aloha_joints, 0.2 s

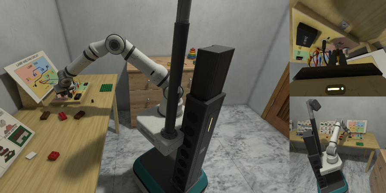R joints -50 45 81 -51 32 80, 603 509 62, 63 11 -77, -17 99 1, 10. Torso joints 358. Base. Camera -447 601 567, 68 -53 -51, -61 -79 0
[-0.876, 0.787, 1.422, -0.893, 0.554, 1.397, 0.09, 0.358, 0.000, 0.000, 0.000]

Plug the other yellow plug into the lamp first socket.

[-0.875, 0.796, 1.423, -0.905, 0.547, 1.412, 0.00, 0.358, 0.000, 0.000, 0.000]
